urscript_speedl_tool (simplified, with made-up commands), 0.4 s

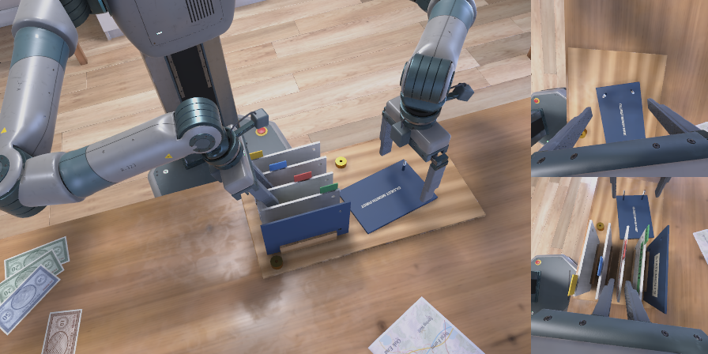R -78 774 512, 34 94 8, 24 0 -97, 24. L 207 800 567, 0 100 0, 45 0 -89, 128. Base. Camera 868, -9 81 58, 99 11 0

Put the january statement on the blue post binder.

right: speedl(in_tool([0.000, 0.000, 0.000, 0.00, 0.00, 0.00]), a=5)
right: rq_move(255)
left: speedl(in_tool([0.000, 0.000, 0.000, 0.00, 0.00, 0.00]), a=5)
left: rq_move(0)
set_base([0.000, 0.000, 0.000])
